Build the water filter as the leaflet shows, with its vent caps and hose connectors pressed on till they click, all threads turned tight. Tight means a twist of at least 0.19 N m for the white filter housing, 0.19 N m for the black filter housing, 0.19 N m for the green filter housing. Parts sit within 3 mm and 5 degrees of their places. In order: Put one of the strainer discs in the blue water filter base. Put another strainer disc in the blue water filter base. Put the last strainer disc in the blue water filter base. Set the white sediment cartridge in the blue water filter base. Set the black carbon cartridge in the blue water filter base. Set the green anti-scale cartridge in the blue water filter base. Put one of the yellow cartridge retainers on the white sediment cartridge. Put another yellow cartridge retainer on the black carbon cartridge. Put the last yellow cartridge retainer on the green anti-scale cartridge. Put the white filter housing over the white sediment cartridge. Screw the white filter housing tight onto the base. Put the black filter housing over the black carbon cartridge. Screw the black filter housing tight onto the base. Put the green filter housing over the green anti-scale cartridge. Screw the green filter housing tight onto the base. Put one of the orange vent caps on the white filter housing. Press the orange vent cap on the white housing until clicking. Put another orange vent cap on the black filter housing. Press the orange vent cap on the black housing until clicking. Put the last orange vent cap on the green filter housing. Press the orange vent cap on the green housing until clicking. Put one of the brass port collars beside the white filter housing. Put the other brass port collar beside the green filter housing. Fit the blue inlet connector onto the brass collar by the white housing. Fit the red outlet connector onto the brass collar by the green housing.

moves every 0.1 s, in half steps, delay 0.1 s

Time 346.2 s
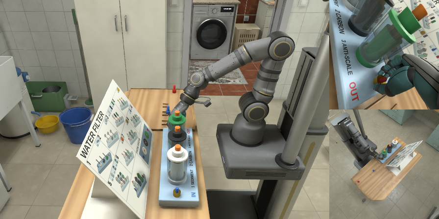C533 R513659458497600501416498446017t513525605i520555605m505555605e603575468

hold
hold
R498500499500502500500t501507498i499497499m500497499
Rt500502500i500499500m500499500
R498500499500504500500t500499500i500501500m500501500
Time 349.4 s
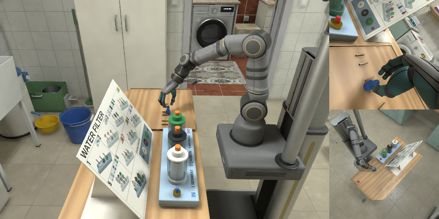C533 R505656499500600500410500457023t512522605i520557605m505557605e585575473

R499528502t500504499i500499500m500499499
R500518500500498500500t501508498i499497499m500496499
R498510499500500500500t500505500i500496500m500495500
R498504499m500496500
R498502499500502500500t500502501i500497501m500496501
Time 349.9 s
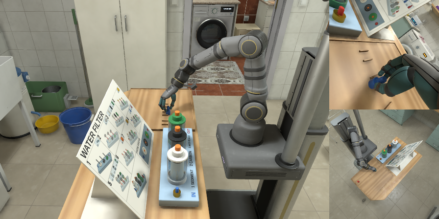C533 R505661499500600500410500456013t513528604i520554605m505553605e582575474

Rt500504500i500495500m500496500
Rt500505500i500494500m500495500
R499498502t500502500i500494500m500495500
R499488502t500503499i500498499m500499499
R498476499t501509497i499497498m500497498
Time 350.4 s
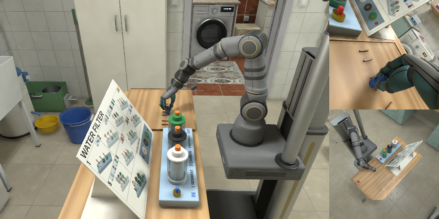C533 R505662499500600500410500457006t513530605i520548606m505548606e582575474

R492456490t501515495i499496498m500496497
R483440475t501515494i498494498m500494497
R470426451i498493498m500493497
R458416428t501513495i498492497
R449414404
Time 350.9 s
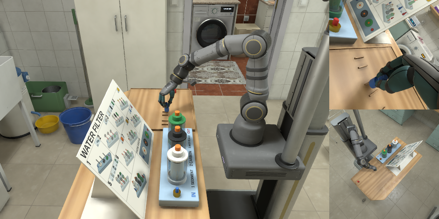C533 R503654496500600500410500457004t513532604i520549606m505549605e586574473

R447414390
R447420379500498500500
R453424373
R459428367
R466432362
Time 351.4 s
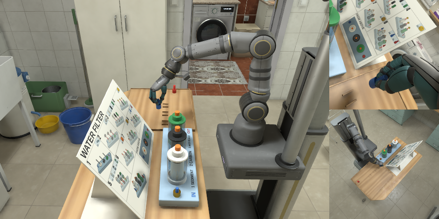C533 R494638476500600501410501457003t513532604i520548605m506548605e589574470

R474436359
R480440357497498501500
R489444356
R497448353
R504452352
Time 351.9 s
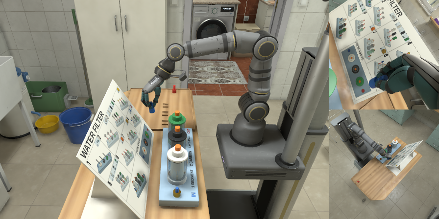C533 R488626450500600500410500456003t513532604i520548605m506548605e588574468

R511456351
R520458351500498500500
R528462352
R536468354
R544472355
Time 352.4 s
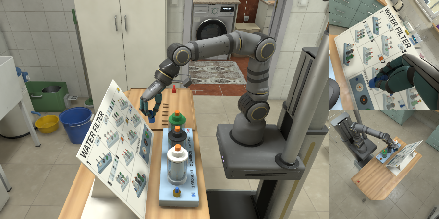C533 R490618421500600500411500455003t513532604i520548605m506548605e585574465

R552480357
R558488357
R565502363497498501500
R569518369
R564542389
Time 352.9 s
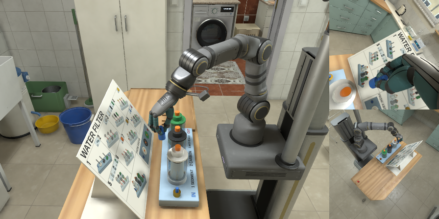C533 R500614394500600501411500455003t513532604i520548605m506548605e580576460

R556566411
R536594444
R522614471
R509622491
R503616499
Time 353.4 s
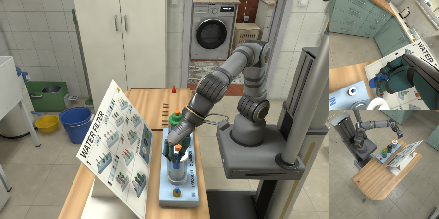C533 R509627377500600500411500454003t513532604i520548605m506548605e578577455

R501594503
R499570502
R501542503
hold
hold
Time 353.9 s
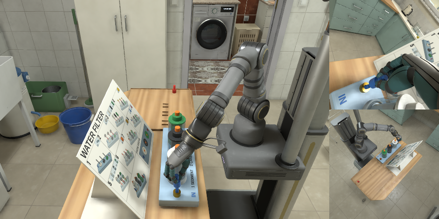C533 R510644376500600500411500454003t513532604i520548605m506548605e576578453

hold
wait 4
R498498504
Rt501512496i499493498m499492496
hold
hold
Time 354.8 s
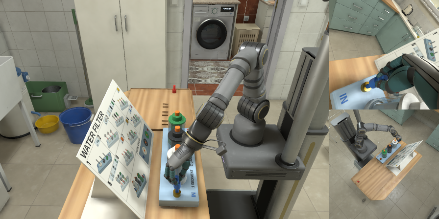C533 R510645377500600500411500454004t513532604i520548605m505548605e576578453

R502502505498500505500
R503504508494500508500
R503508508492500507500
R502510505
R501512503497500503500
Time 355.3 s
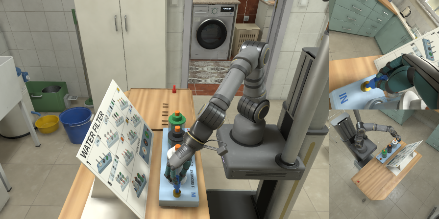C533 R510646377497600498411496454003t513532604i520548606m505548605e577577454

R499512502
R499510502
R499510502
R499508502
R499508502
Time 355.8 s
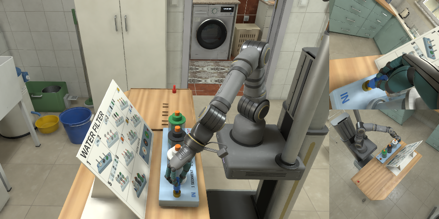C533 R510648377496600496411494454003t513532604i521548606m505548605e577577454

hold
hold
hold
R499506502
R499512502
R499516502
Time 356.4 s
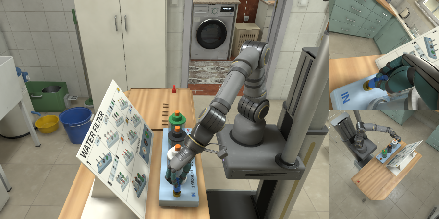C533 R510649377495600496411494454003t513532604i521548606m505548605e577577454

R498520504
R498520504
R498522504
R498526504
R498530504
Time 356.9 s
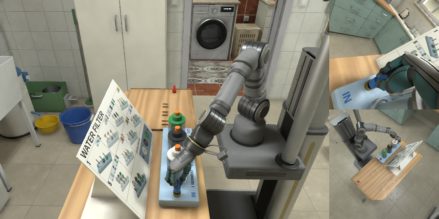C533 R510651377495600496412493454003t513532604i520548606m505547605e577577453

R498532504i498493497m500494497
R498530504t501514495
hold
hold
R498522504
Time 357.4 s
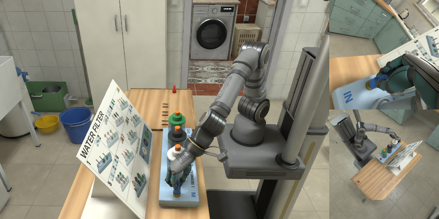C533 R510652377494600495412493454003t513532604i520548605m505548605e577578453

R498514504
R498504504
R498498504
R498496504
hold
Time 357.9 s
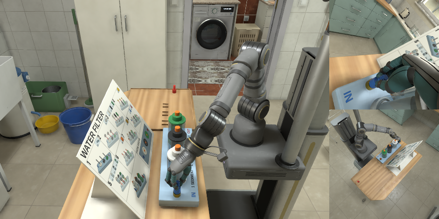C533 R511652377495600496412494454003t513532604i520548605m505548605e577578453

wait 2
Rt501510497i499495498m500495498
R497496503500502500500t500503499i500498499m500498499
R498496504500504500500t500499500i500501500m500501500
R498494504t500499500i500501500m500501500
R499484502500504500500t500499500i499502500m500502500
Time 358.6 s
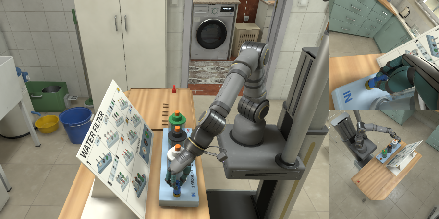C533 R510651377496600496411494455006t513530605i521549605m505549605e577578453

R499468502t500498500i500502500m500503500
R499444502t500494500i500505500m500506500
R499420502t500497500i500502500m500501500
R498396504t500494500i499505500m500504500
R495380506m500503500
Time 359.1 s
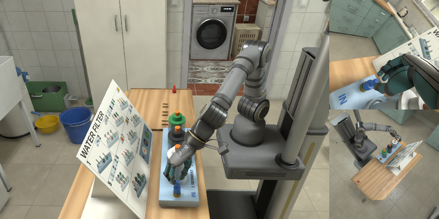C533 R510643377495600496410494456015t513526605i521554606m505553605e578577454

R478380523
R460390543500502500500i500501500m500502500
R437412570
R421430591501504498500
R413448610501504498500
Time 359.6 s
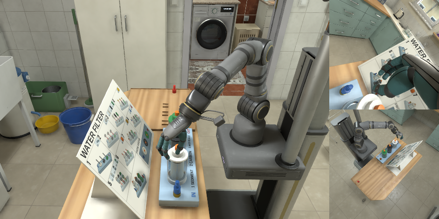C533 R504623384495600497410494457022t513522605i520557606m505557605e581576458

R409462621501506498500
R415474628
R419484634500506500500
R426490638500506500500
R431494642500508500500
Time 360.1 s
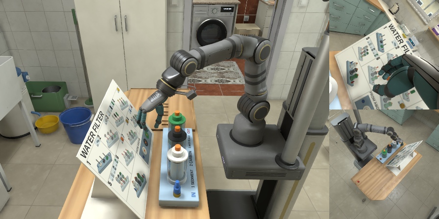C533 R489616407496600497409495460022t513522605i520557606m505557605e580575461

R438498645500508500500
R445502649501508498500
R453506650501508498500
R460508651501508498500
R468512652501510498500
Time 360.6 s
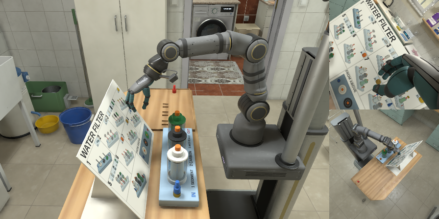C533 R478616434497600497407496464022t513522605i520557606m505557605e579575465

R474514653503510499500
R482516655503510499500
R489518655503510499500
R497520655501510498500
R505520654501510498500
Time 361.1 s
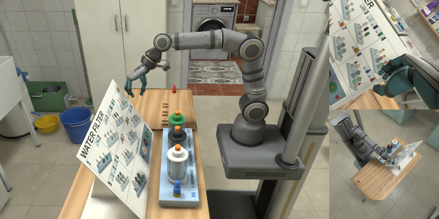C533 R474619463498600499405497470022t513522605i520557606m505557605e577576469

R514522653501510498500
R521524652501510498500
R528528651501508498500
R533530649501508498500
R541532646501508498500
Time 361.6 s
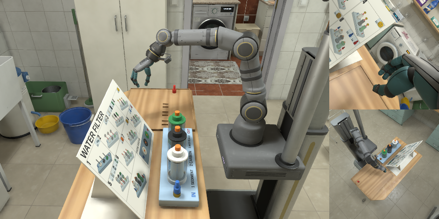C533 R477624492499600499403498476022t513522605i520557606m505557605e576576473

R547532642502508501500
R555534639503508499500
R560536637501508498500
R568540634501508498500
R574544631501508498500
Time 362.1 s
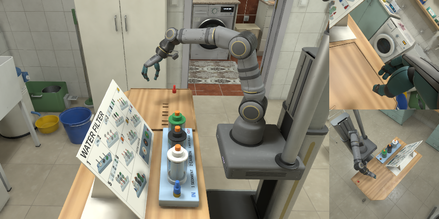C533 R487630518499600500402499481022t513522605i520557606m505557605e574577479

R580546624
R584550620501506498500
R587556612
R589562604500506500500
R581564588
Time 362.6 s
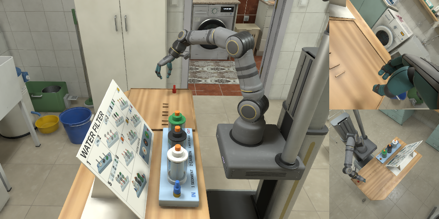C533 R503639541500600500401500485022t513522605i520557606m505557605e574579486

R571566572
R550560549501502498500
R532550530
R516534514
hold
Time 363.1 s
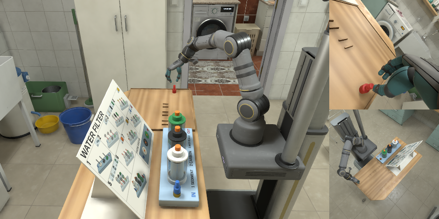C533 R514651553500600500401500487022t513522605i520557606m505557605e573582492

hold
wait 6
R499500497
hold
hold
hold
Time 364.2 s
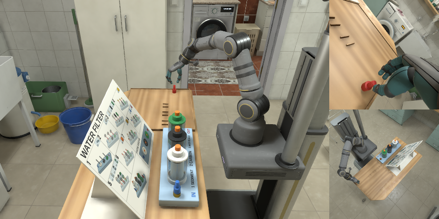C533 R515653553500600500401500487022t513522605i520557606m505557605e573582493

hold
R499508502
R500518500
R500530500
R500538500
R500540500
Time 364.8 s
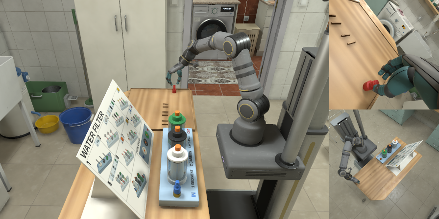C533 R515655553500600500401500487022t513522605i520557606m505557605e573582493

R500536500t500503500i500497500m500497500
R500526500t500504499i500498499m500499499
R499518502502498501500t500508498i500496499m500497499
R498510499500500500500t500504500i500495500m500496500
R498506499i500497501
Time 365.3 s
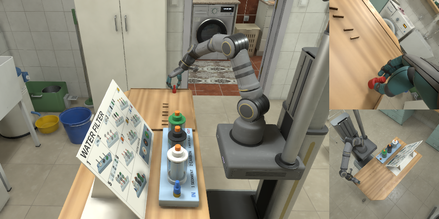C533 R515661553500600500401500486014t513528604i520554605m505555604e572584495

R498502499t500501501i500496501m500496501
Rt500503500i500495500m500496500
Rt500504500i500493500m500495500
R500498500t500505500i500493500m500495500
R500488500t500501499i500498499m500499499
